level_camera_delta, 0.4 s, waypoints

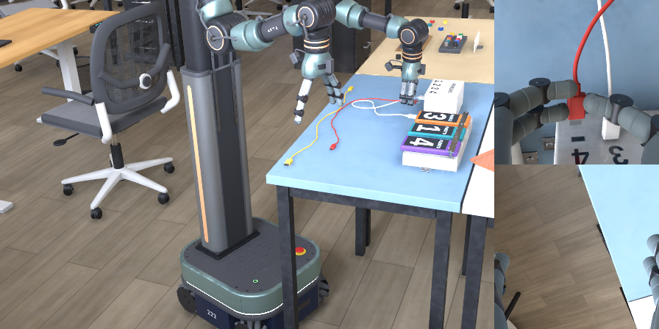R 131 606 1487, 0 100 0, 70 0 71, 126, tips 0 -75 146, 12 74 147, -12 74 147. L 467 797 1965, 1 99 10, 45 -10 89, 8, tips 0 14 130, 12 -8 133, -12 -14 131. Base. Camera 839, -3 45 89, 100 7 0

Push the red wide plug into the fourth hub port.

R500500500i500500500m500500500 L503500499500501500492t500484490i500516490m500515492 B500500500
